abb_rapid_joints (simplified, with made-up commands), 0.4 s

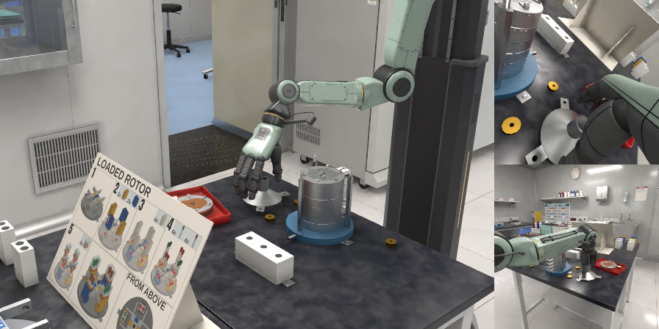R joints 31 3 94 23 -67 -39, 544 -176 53, 0 0 -100, 100 9 0, 115, tips 19 -14 147, 27 126 149, 5 125 150, -16 126 145. Torso joints 772. Base. Camera 1739 798 749, -70 -61 -38, -66 76 0
MoveAbsJ [31.1,2.9,93.6,22.8,-67.2,-39.5], v10, fine, tool0;
g_MoveTo 115.2;
Set_thumb [19.1,-13.6,147.2];
Set_index [27.4,125.5,148.8];
Set_middle [4.9,125.4,149.6];
Set_ring [-16.5,126.3,145.4];
Set_torso [771.7];
Set_base [0.0,0.0,0.0];

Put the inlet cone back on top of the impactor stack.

MoveAbsJ [31.1,3.0,88.0,23.8,-61.9,-41.9], v100, fine, tool0;
g_MoveTo 115.1;
Set_thumb [19.1,-14.1,146.8];
Set_index [27.4,126.1,148.1];
Set_middle [4.9,125.6,149.6];
Set_ring [-16.5,126.4,145.4];
Set_base [0.1,0.0,0.0];
